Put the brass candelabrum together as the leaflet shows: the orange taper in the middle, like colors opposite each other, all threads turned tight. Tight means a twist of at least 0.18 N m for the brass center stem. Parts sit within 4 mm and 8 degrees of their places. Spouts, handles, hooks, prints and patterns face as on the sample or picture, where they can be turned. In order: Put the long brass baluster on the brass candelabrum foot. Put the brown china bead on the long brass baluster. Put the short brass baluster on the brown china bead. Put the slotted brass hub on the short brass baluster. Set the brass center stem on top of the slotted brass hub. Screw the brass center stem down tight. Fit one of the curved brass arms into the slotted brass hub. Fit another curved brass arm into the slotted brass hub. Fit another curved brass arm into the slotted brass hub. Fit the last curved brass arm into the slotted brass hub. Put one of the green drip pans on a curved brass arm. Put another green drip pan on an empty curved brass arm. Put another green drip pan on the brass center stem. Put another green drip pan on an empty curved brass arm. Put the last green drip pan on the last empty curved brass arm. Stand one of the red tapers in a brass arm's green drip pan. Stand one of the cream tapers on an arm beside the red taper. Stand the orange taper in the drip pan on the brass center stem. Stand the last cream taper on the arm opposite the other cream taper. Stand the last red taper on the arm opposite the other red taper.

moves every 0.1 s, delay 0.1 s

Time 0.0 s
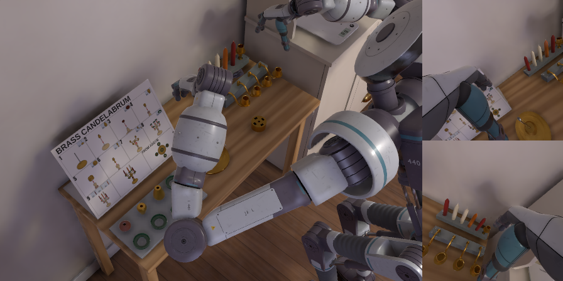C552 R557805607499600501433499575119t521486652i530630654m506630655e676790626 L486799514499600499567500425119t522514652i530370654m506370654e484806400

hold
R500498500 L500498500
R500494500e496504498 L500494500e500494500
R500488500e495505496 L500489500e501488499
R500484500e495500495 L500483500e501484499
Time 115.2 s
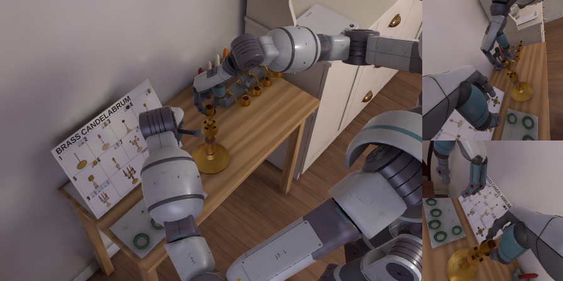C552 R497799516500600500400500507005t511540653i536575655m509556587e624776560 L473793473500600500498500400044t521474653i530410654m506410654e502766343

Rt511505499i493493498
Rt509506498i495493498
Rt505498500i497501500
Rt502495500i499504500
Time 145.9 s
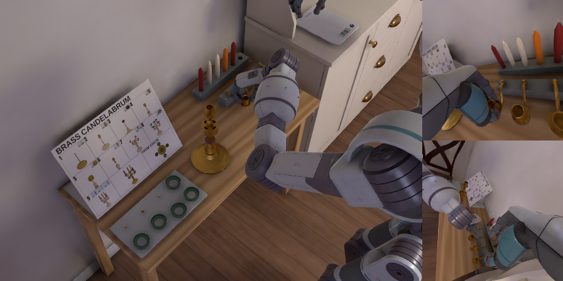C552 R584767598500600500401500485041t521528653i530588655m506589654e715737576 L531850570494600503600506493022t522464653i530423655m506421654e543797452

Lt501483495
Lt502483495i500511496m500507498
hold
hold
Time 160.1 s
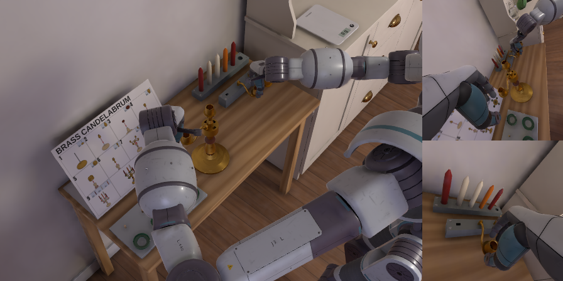C552 R543849584497600505481495598040t521528653i530588655m506589654e666795555 L473792473500600500498500400037t521471653i530414654m506413654e494741337

Rt500505500i500495500m500495500
Rt500504500i500495500m500495500
Rt500504500i500495500m500495500
Rt500504500i500495500m500495500
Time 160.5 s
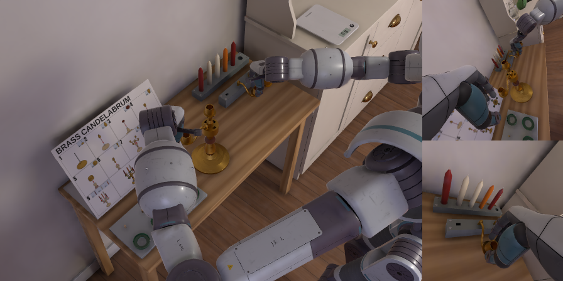C552 R543849584497600505481495598028t521533653i530582655m506582654e666795555 L473792473500600500498500400037t521471653i530414654m506413654e494741337

Rt500504500i500495500m500495500
Rt500499500i500495500m500495500
Rt500501500i500499500m499500500
Rt501511497i500494498m500498499
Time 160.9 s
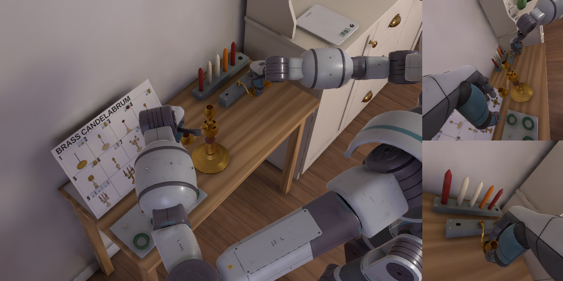C552 R543848584497600505481495598023t521534654i530577655m506577655e666795555 L473792473500600500498500400037t521471653i530414654m506413654e494741337

Rt502522494i500489496m500496498
Rt502523493i499487495m500493497
Rt501517495i499489496m500495497
hold
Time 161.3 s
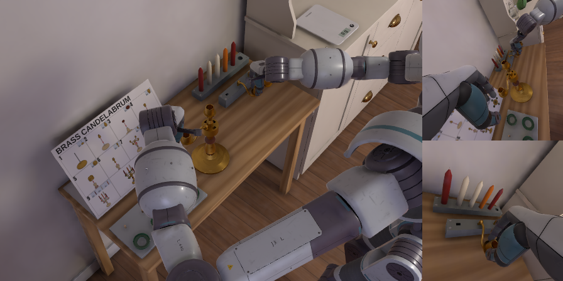C552 R543849584497600505481495598019t521538653i530577654m505577654e666795555 L473792473500600500498500400037t521471653i530414654m506413654e494741337

hold
Rm501495498 L500493499
L499483499
L498471498
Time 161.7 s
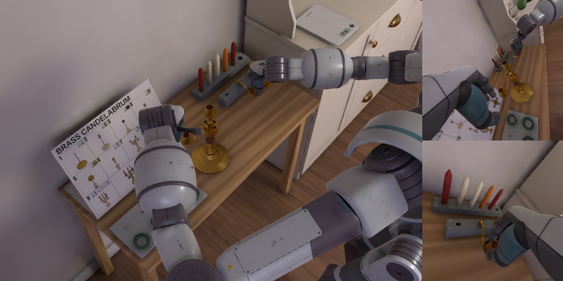C552 R543849584497600505481495598019t521538653i530577654m506577654e666795555 L473791473500600500498500400037t521471653i530414654m506413654e494741337

L498464497
L498460497
L498462497
L498471497
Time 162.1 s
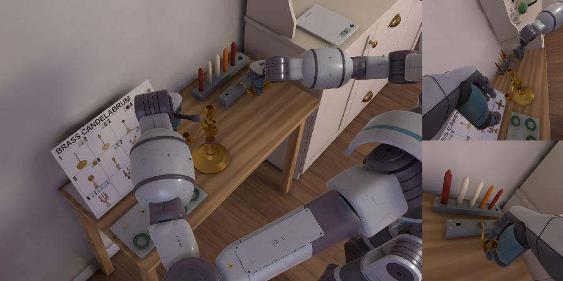C552 R543849584497600505481495598019t521538653i530577654m506577654e666795555 L472774472500600500498500400037t521471653i530414654m506413654e493737337

L499482498
R499495503497500498500e496495505 L499491499
R498489505495500497500e492492507
R498484504496500498500t502517495i500488496m500494498e494492507
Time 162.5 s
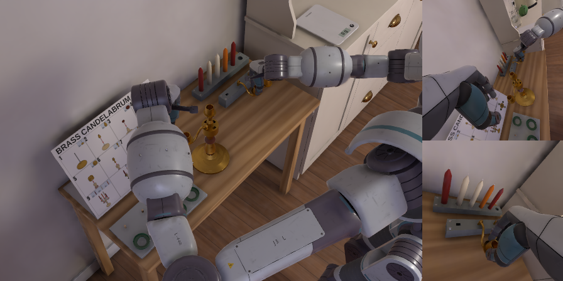C552 R543847585499600502481498598019t521538653i530577654m506578654e666794556 L471767471500600500498500400037t521471653i530414654m506413654e493735337

R499482501t503519494i500487496
R500480500t503520494i500486496m500493498
R499478498t503522493i499485495
R497472491t503523492i499484494m501492497
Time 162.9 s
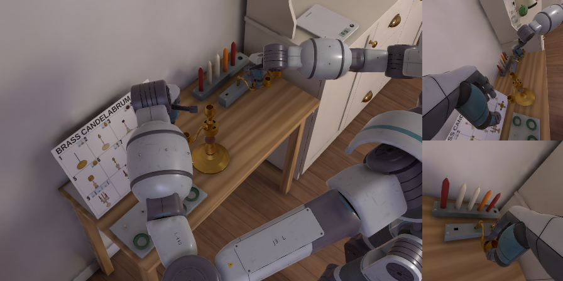C552 R543839585500600500481500598019t521538653i531577655m506578654e664791558 L471767471500600500498500400037t521471653i530414654m506413654e493735337

R496467482500500499500
R493465471500501498500e483496502
R491468462501501497500e477498499 L500500500
R490471457e474501495
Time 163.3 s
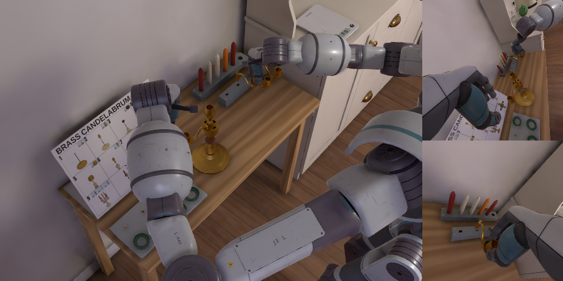C552 R541825575501600500482500598018t521538653i530577654m506578654e660790559 L471767471500600500498500400037t521471653i530414654m506413654e493734337

R490475454500500497500e472504492
R490479452500501497500e469505490
R489481453501501497500e467490501
R491485461e471464522
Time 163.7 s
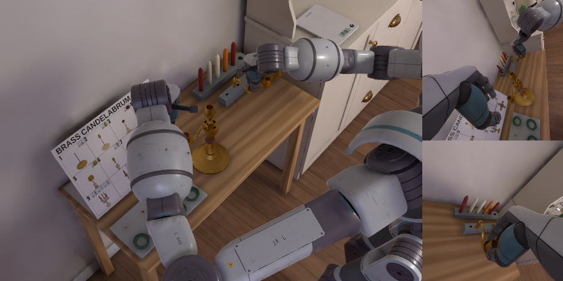C552 R536815555504600501483500598018t521538652i530577654m506578654e649791556 L471767471500600500498500400037t521471653i530414654m506413654e493735337

R494489472500500498500e476449532
R497494478e477450528
R496494479499500498500e477456521
R494491473499501498500e469454515
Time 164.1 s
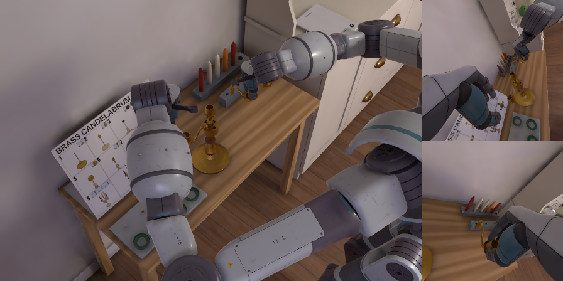C552 R534811543506600502483499598018t521538652i530577654m506578654e637773567 L471767471500600500498500400037t521471653i530414654m506413654e493734337

R492488463499501498500t504523493m500492497e459447510
R490488457500501497500e452445504
R489488453500501497500e447447495
R489487451500501497500e446452488
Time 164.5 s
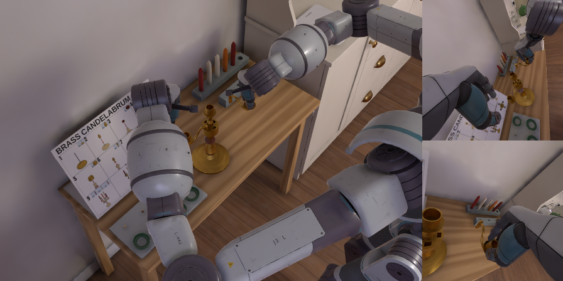C552 R531807529508600502484499599018t521538653i530577654m506577654e621752571 L471767471500600500498500400037t521471653i530414654m506413654e492734337

R489487450500500497500e447457481
R488488450500500497500e449460475
R487486450500501498500e450457470
R487487454500501498500e454457469
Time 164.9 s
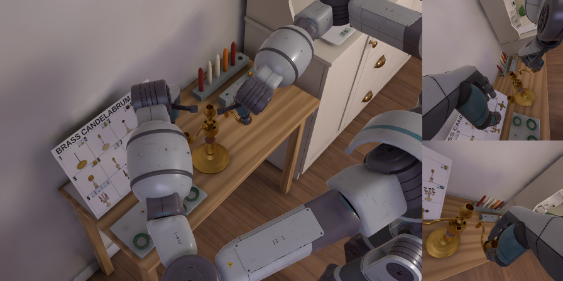C552 R525801505512599503484498599018t522538653i530577654m506577654e598733564 L471767471500600500498500400037t521471653i530414654m506413654e492735337

R489491463e464465473
R490495477e477474480
R491499493e488482489
R493502503e496489496
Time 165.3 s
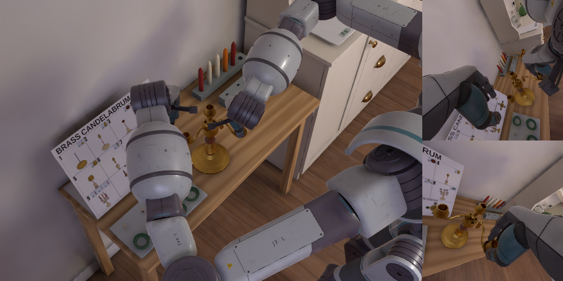C552 R521798491513599504485498599018t522538653i530577654m506577654e582718552 L471767471500600500498500400037t521471653i530414654m506413654e492735337

Re499496500
R499499501500500500500
hold
hold
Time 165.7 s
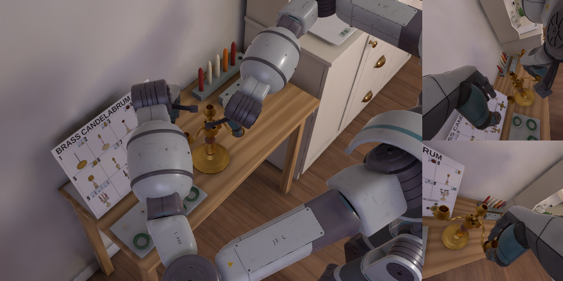C552 R519799492514599503485499599018t522538653i530577654m506577654e581715551 L471767471500600500498500400037t521471653i530414654m506413654e492735337

hold
R495503504500499500500e498489498
R491505508501498500500e496480495
R491504508501498500500e497485496
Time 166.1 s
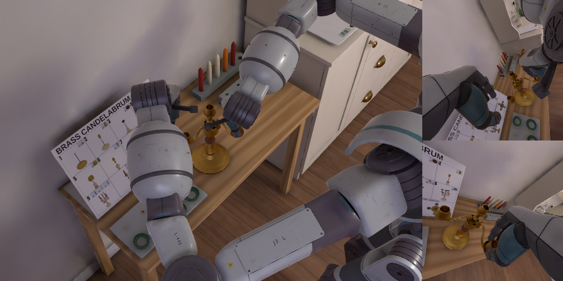C552 R518799493514599504484498599018t522538653i530577654m506577654e580713550 L471767471500600500498500400037t521471653i530414654m506413654e492735337

R494504505e499496499
R497503503
hold
hold
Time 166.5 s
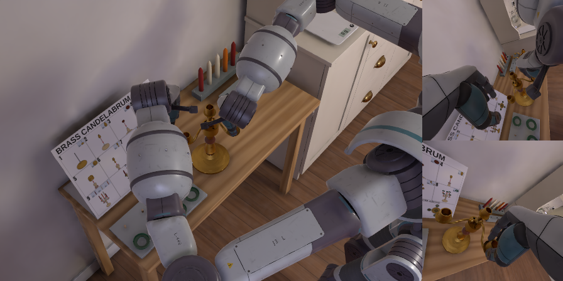C552 R515801495514599505483498598018t522538653i530577654m506577654e579710549 L471767471500600500498500400037t521471653i530414654m506413654e492735337

hold
R500500499
R499501498501500500500
R499502498502500500500
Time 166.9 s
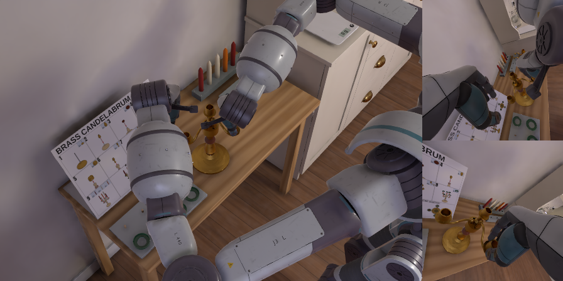C552 R515801495514599505483498598018t522538653i530577654m506577654e579710549 L471767471500600500498500400037t521471653i530414654m506413654e492735337

R500503498502500500500
R500504499
R499504499
R499503499500500501500
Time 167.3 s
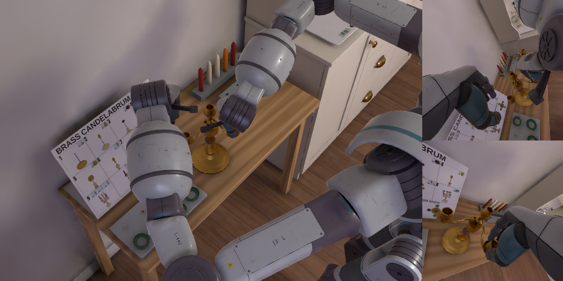C552 R515802495514599507483496598018t522538653i530577654m506577654e578710548 L471767471500600500498500400037t521471653i530414654m506413654e492735337

R500502499499500502500
R502503500499500503500
R503503501499500504500
R503503501499500504500 L500500500
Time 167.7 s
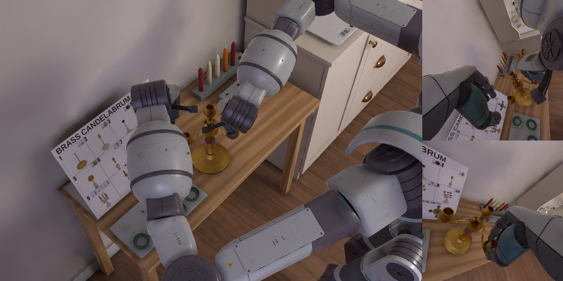C552 R515804494511599506483496598018t522538653i530577654m506577654e579711548 L471767471500600500498500400037t521471653i530414654m506413654e492735337

R503502501499500504500
R504503501499500503500
R504503502499500503500
R503502502499500504500
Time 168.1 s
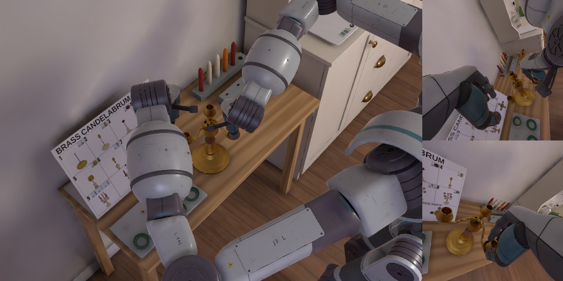C552 R516805495505600504483497598018t522538653i530577654m506577654e581713551 L471767471500600500498500400037t521471653i530414654m506413654e492735337

R503502501499500503500
R502502501499500503500
hold
hold
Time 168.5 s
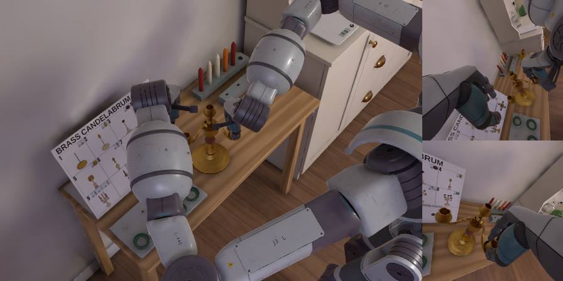C552 R517806495500600503483497599018t522538653i530577654m506577654e583714553 L471767471500600500498500400037t521471653i530414654m506413654e492735337

hold
R501504501500499499500
R501508501501498499500
R501509501e498501498
R500507500
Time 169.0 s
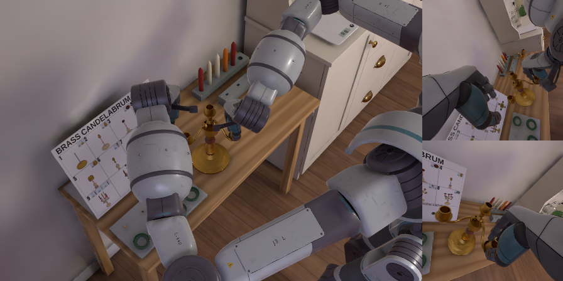C552 R518808496501600503481497598018t522538653i530577654m506577654e583715553 L471767471500600500498500400037t521471653i530414654m506413654e492735337

R500504500
R500502500
hold
hold
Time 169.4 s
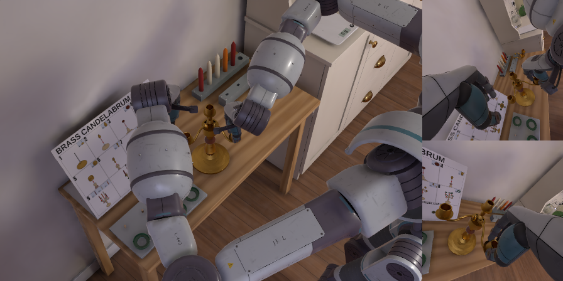C552 R518810496501600504481497598018t522538653i530576654m506577654e583715553 L471767471500600500498500400037t521471653i530414654m506413654e492735337

Rt501512497i499492498m500496499
Rt500501500i500500501m500500501
Rt500499500i500501500m500501500
hold
Rt500500499i500501499m500501499
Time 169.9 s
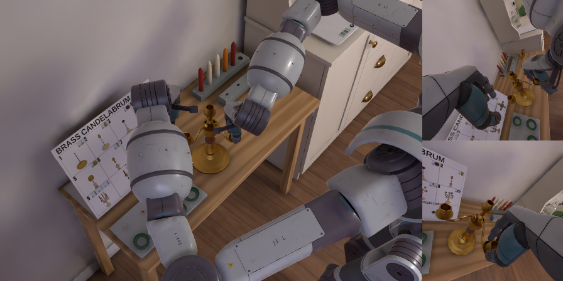C552 R518810496501600504481497598022t521535653i530578655m505578655e583715553 L471767471500600500498500400037t521471653i530414654m506413654e492735337

Ri500502500m500502500
Rt501497500i500505500m500506500
Rt501493500i500507500m500508500
Rt500493500i500506500
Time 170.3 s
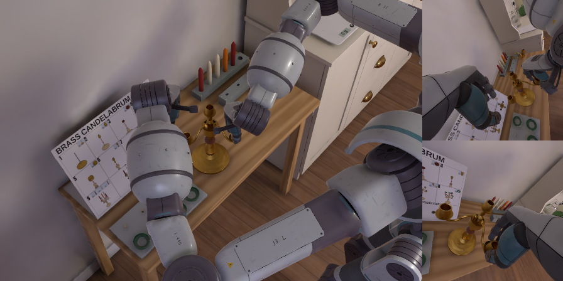C552 R518810496501600504481497598028t522533653i530581654m505582654e583715553 L471767471500600500498500400037t521471653i530414654m506413654e492735337

Rt500497500i500504500
hold
Rt500501500
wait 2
R500490500t500498500i499503500m500503500
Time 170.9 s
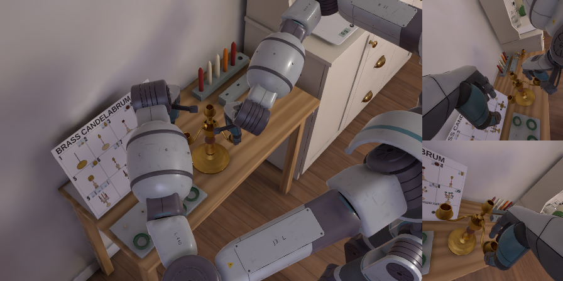C552 R518810496501600504481497598037t522529653i530586654m505587654e583715553 L471767471500600500498500400037t521471653i530414654m506413654e492735337

R500480501
R503479508
R507485517e514486513
R512493532e524487522
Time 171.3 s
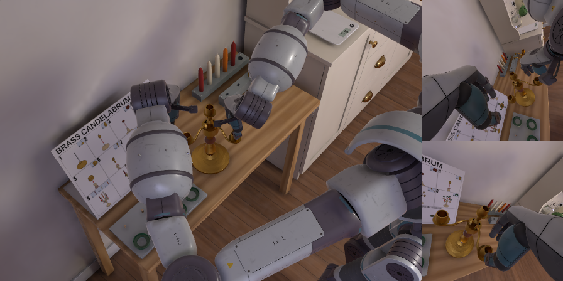C552 R518803498501600504481497598041t522527653i529589654m505589654e585711555 L471767471500600500498500400037t521471653i530414654m506413654e492734337

R517499545e534490529
R520504552e541494532
R520505553500500501500e543495530
R519506552e543495528
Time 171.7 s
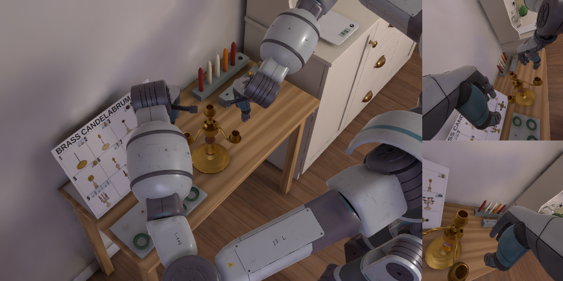C552 R526802517501600504481497598042t522527653i529589654m505590654e598707566 L471767471500600500498500400037t521471653i530414654m506413654e493734337

R520509550500500501500e543497525
R519509550e543498523
R519509551500500501500e543499520
R520513551500500501500e542501518
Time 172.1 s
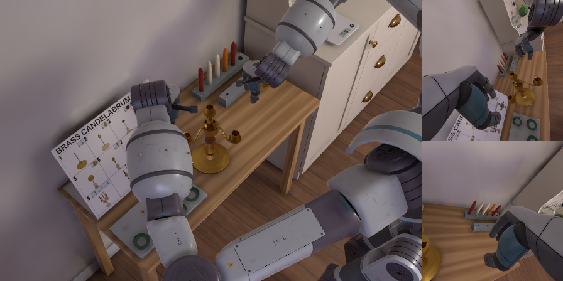C552 R534806540499600503481497598042t522527653i529589654m505590654e617705577 L471767471500600500498500400037t521471653i530414654m506413654e493734337

R519513550e541502516
R519514550500500501500e540503513
R518515550500500502500e539504511
R518517549e536505509
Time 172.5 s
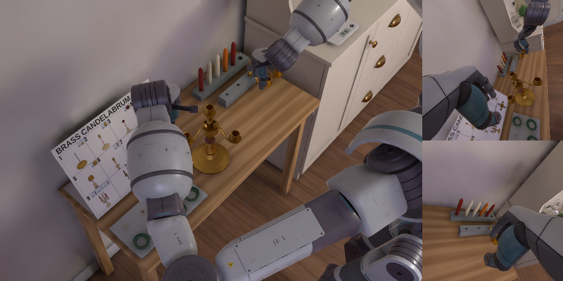C552 R543812562498600503481497598042t522527653i529589654m505590654e636706584 L471767471500600500498500400037t521471653i530414654m506413654e493735337

R519521547e532508507
R518523547e529509506
R516526545501500502500e530519505
R514532541e527529503
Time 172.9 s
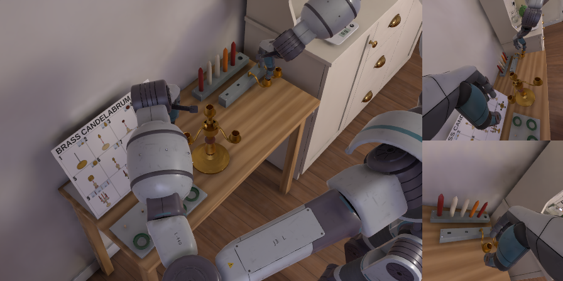C552 R551821583497600503481496598042t522527653i529589654m505590654e650709587 L471767471500600500498500400037t521471653i530414654m506413654e493734337

R512534535e518526501
R507530522e506518500
R502525509e498513499
R499514502
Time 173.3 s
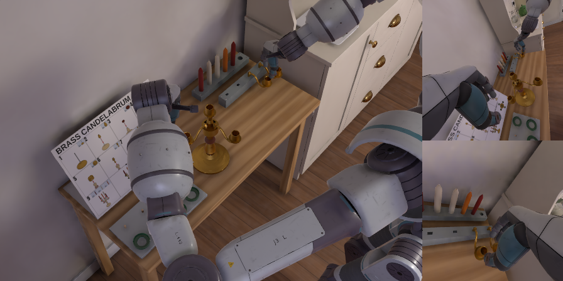C552 R556835596497600503481496598042t522527653i529589654m505590654e658719588 L471767471500600500498500400037t521471653i530414654m506413654e492735337

hold
hold
hold
R499506499
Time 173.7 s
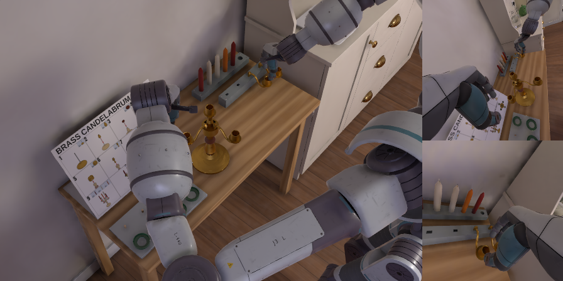C552 R555837596496600504481495598042t522527653i529589654m505590654e657721588 L471767471500600500498500400037t521471653i530414654m506413654e493734337

R498514500
R498521500501500500500
R499522501e490512498
R499518500e491508498
